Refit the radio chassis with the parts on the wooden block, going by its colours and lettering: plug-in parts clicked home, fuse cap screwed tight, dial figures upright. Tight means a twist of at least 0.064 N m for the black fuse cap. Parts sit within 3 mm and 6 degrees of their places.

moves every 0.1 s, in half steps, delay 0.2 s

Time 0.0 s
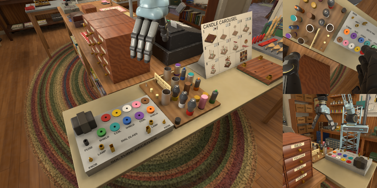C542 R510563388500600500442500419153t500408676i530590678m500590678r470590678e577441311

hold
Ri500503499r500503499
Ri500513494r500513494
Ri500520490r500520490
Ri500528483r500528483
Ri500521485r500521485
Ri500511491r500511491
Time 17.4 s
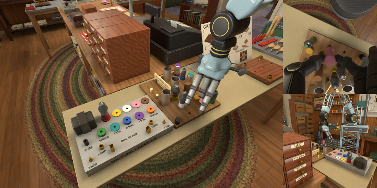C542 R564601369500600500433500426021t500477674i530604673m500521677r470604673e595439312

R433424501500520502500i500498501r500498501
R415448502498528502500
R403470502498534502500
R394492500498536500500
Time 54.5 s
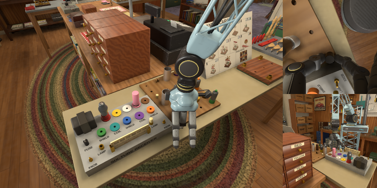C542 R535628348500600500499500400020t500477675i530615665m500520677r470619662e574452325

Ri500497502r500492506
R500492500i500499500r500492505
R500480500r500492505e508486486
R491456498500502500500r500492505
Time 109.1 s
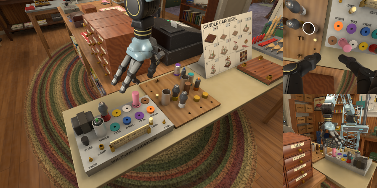C542 R506596387500600500420500440046t500464676i530624657m500533678r470625657e566452322

R578518589500502500500
R578516589500504500500
R578518587
R578518587
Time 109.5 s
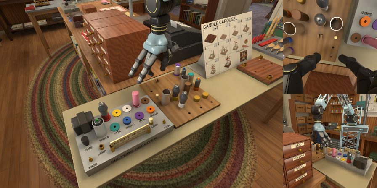C542 R521600405500600499419500442046t500464676i530624657m500533678r470625657e574457332

R578520587502502500500
R578520587
R578522587502502500500
R573522582502502500500
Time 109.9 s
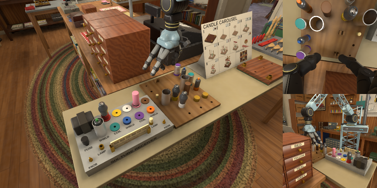C542 R535604420500600500418500442046t500464676i530624657m500533678r470625657e581465341

R563524571
R547522552502502500500
R526520530
R510514512
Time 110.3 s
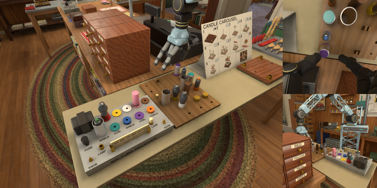C542 R548608435500600500418500443046t500464676i530624657m500533678r470625657e587473349

hold
hold
hold
hold
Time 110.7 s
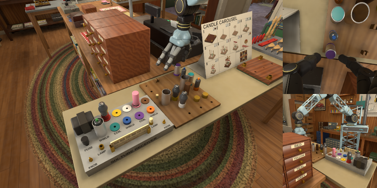C542 R549610437500600500417500444046t500464676i530624657m500533678r470625657e587475350

R498512498
R497522496
R497532496
R498530498t500502500m500498500
R500524498t500506500m500494500
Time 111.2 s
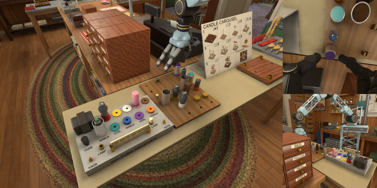C542 R549614436500600500417500444046t500464676i530624657m500533678r470625657e587476351

R500516500t500509500m500491500
Rt500511500m500489500
Rt500506500m500494500
Rt500506498i500499501m500490497r500499501
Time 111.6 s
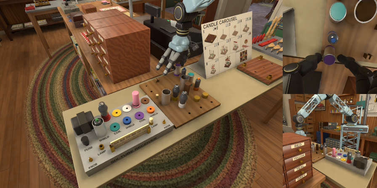C542 R549618436500600500417500444034t500470676i530624657m500527678r470625657e586478352

Rt500519492i500495504m500469486r500495504
Rt500530486i500493506m500454475r500493506
R500500500t500530486i500492506r500493506
Rt500530487i500492506m500454475r500492506
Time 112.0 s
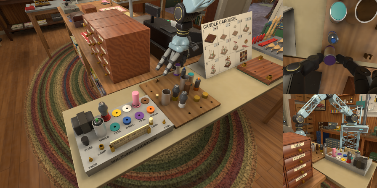C542 R549618436500600500417500444028t500473676i530622659m500525678r470622659e586478352

R500492500t500530487i500492506m500452474r500492506
R500480500t500530486i500492505m500452473r500492506
R495464493i500492505r500492505
R488454480i500492505r500492505
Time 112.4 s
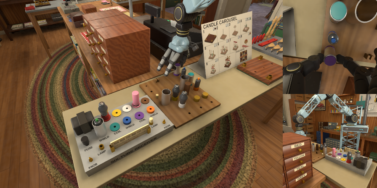C542 R549617436500600500417500444027t500474675i530612667m500525678r470613666e587477351

R474452458i500492505r500493504
R457456435498500500500i500492504r500493504
R445462417t500531486i500491504m500451473r500494503
R440466412
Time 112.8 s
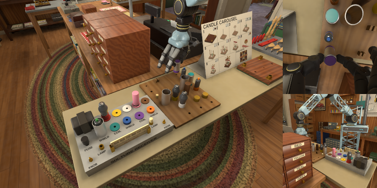C542 R545608431500600501417500444027t500474675i530602673m500525678r470604672e585469345

R440468410i500496502r500497501
R440470408498500502500r500496501
R440470408
R440468408
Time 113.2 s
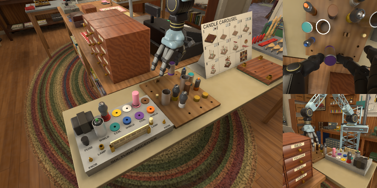C542 R532601410499600500417500444027t500474675i530595676m500525678r470597675e580458334

R438468408
R438468408498500500500
R440468410
R440468410498500502500
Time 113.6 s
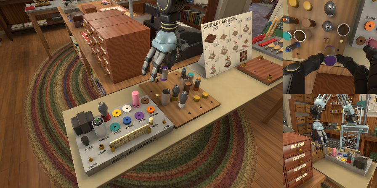C542 R521595394499600500417499444027t500474675i530594676m500525678r470595676e576450323

R440470410
R440470408
R440476408
R440486412498500500500
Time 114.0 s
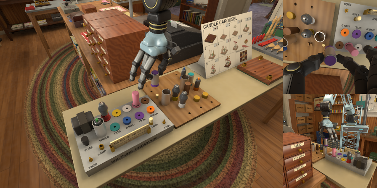C542 R507588373498600500417498444027t500474675i530594676m500525678r470595676e572443312

R448508420
R457534437t500530487m500452473r500499501
R469560453498500502500
R480578469
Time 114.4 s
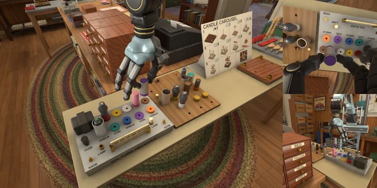C542 R497589357498600500417498444027t500474675i530594676m500525678r470595676e566441306

R491576483
R497558493
R498532498
R500512500
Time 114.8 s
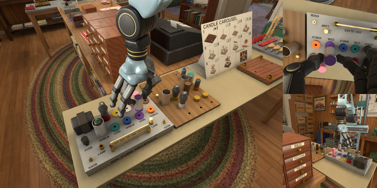C542 R494603352497600499417497444027t500474675i530594676m500525678r470594676e559447311

hold
hold
hold
R502498502498500498500
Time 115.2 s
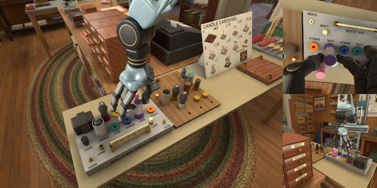C542 R494605352497600499417497444027t500474675i530594676m500525678r470594676e559448312

R502500502
R502506502
R500512500
R500514500
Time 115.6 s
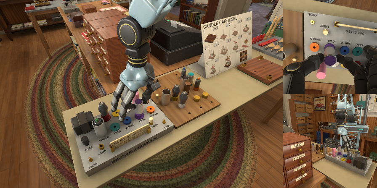C542 R494606352498600498417497444027t500474675i530594676m500525678r470594676e559448313

R500514500
R500516500
R500518500
R500518500
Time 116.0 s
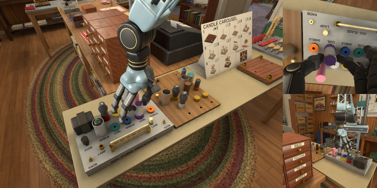C542 R494609353498600498417497444027t500474675i530594676m500525678r470594676e557450314

R500522500m500451472
R500524500t500532486m500451473
R500520500t500532485m500450472
R500510500t500533484m500449470
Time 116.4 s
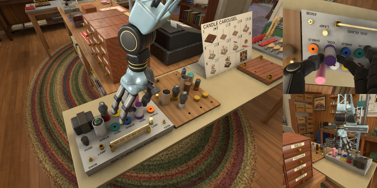C542 R494610352497600498417497444027t500475675i530594676m500525677r470594676e557450315

R500498500m500448470
R500496500
Rt500534484m500448469
hold
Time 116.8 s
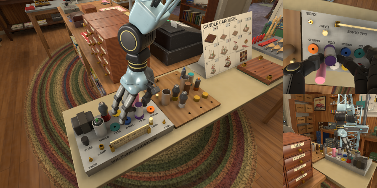C542 R494609352498600498417497444027t500475675i530594676m500525678r470594676e557450314

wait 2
Rt500526489m500459480
R500496500t500509497m500485495
Rt500499500m500500501
R500496500m500501500
hold
R500494500t500500499m500500499
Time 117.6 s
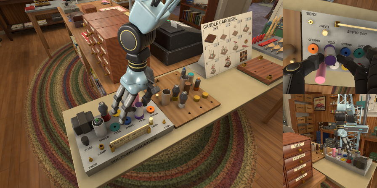C542 R494609352498600498417497444032t500472675i530594676m500528679r470594676e557450314

R500484500t500498499m500501499
R502470502t500493500i500510495m500506499r500510495
R505446503500502500500t500491501i500517491m500507500r500517491
R507426507500504500500t500494501i500517491m500505500r500517490
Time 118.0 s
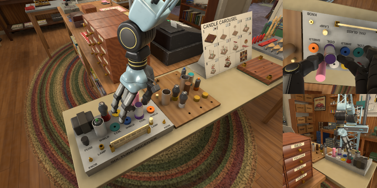C542 R494605353498600498417497444039t500469675i530599674m500531678r470599674e559448313

R519428515500508500500i500516489r500516489
R532448527500512498500i500514490r500514489
R547480542500518498500i500511491m500499500r500511492
R559502554500524498500r500507495
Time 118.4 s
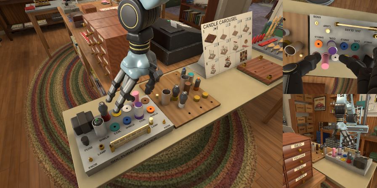C542 R499592356498600499414497449046t500465676i530621660m500534678r470619661e566442307

R574514565500530498500
R581518572500532498500i500503497r500501499
R583520574500534498500i500503497
R585522573500534498500
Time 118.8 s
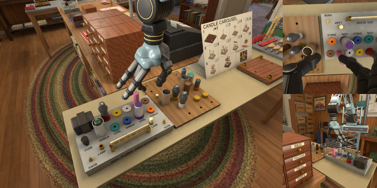C542 R514595370498600499405498468046t500465676i530620661m500533678r470624657e570443311

R583520574500534500500i500503497
R583520574502532500500i500503497
R583520574502534498500i500503497
R583520572502534498500i500507494
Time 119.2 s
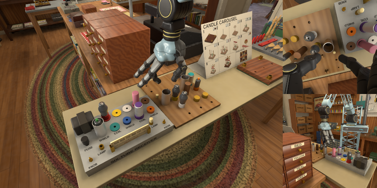C542 R530599385499600499400498492046t500465676i530618663m500533678r470625657e575446318

R583520574502534498500
R583522574502532498500i500508493
R581522574502532500500i500503497
R581524570502532500500
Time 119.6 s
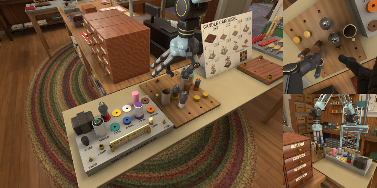C542 R547603400500600499401500515046t500465676i530625657m500533678r470625657e579450325

R573522561502528500500
R559524552500524498500
R535520532500514500500
R517518515502506500500
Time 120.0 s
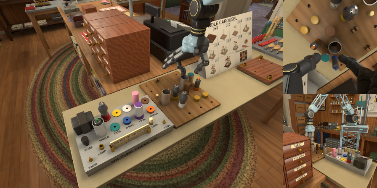C542 R560607411500600499405500533046t500465676i530625657m500533678r470625657e583456333

R505510503
hold
hold
hold
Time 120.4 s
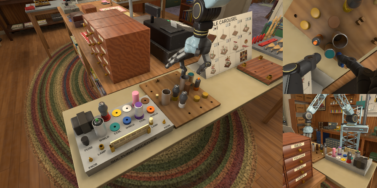C542 R562610413500600500406500535046t500465676i530625657m500533678r470625657e583458335

hold
R498510500
R498522498
R498532498
R500532500t500501500m500499500
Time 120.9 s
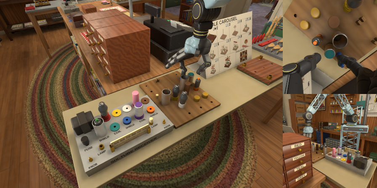C542 R562612413500600500406500535046t500465676i530625657m500533678r470625657e583459336

R500524500t500505500m500495500
R500514500t500508500m500492500
R500506500t500511500m500489500
Rt500504499i500499501m500494498r500499501
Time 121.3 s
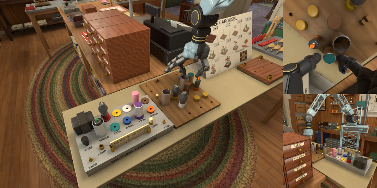C542 R562617413500600500406500535041t500467676i530625657m500531678r470625657e582462338

Rt500515495i500495505m500477491r500496504
Rt500528488i500493506m500458478r500493506
Rt500536482i500493506m500449469r500492507
Ri500492506m500450470r500491507
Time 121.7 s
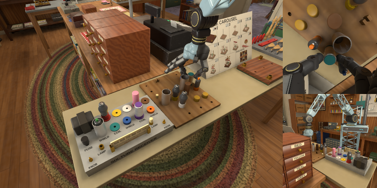C542 R562618413500600500406500535028t500473675i530621660m500524677r470621660e582462338

Rt500536483i500492506m500449470r500493505
R500492500t500535483i500492506r500494504
R500480500i500492505m500448469r500494504
R500456498500502500500i500492505r500494504
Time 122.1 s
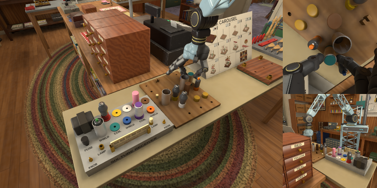C542 R562617413500600500406500535027t500474674i530612667m500524677r470611668e582462338

R498430498e499464464
R495406495500502500500i500494503r500496502
R488394490500504500500
R481402483500508500500i500495502r500498501
